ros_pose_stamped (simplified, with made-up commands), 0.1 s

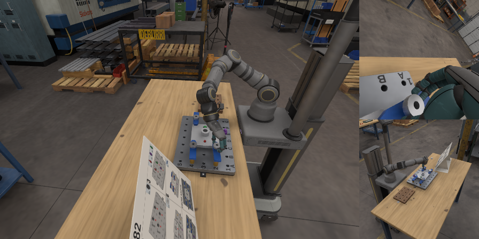R 330 346 88, 0 0 -100, -49 87 0, 33, tips 12 15 105, 20 61 106, 5 62 105. Base. Camera 417 882 633, 10 -78 -61, -99 -12 -1
pose: {position: {x: 0.3298, y: 0.3461, z: 0.0878}, orientation: {x: -0.256, y: 0.967, z: 0.001, w: 0.002}}
gripper: {position: 0.0335}
thumb: {thumb_x: 0.0124, thumb_y: 0.0154, thumb_z: 0.1046}
index: {index_x: 0.0202, index_y: 0.0612, index_z: 0.1056}
middle: {middle_x: 0.0048, middle_y: 0.0618, middle_z: 0.1052}
base: {forward: 0.0000, left: 0.0000, turn_left: 0.000}

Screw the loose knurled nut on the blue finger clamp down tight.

pose: {position: {x: 0.3298, y: 0.3461, z: 0.0880}, orientation: {x: -0.256, y: 0.967, z: 0.001, w: 0.002}}
gripper: {position: 0.0404}
thumb: {thumb_x: 0.0125, thumb_y: 0.0120, thumb_z: 0.1046}
index: {index_x: 0.0203, index_y: 0.0656, index_z: 0.1055}
middle: {middle_x: 0.0048, middle_y: 0.0654, middle_z: 0.1052}
base: {forward: 0.0000, left: 0.0001, turn_left: 0.000}
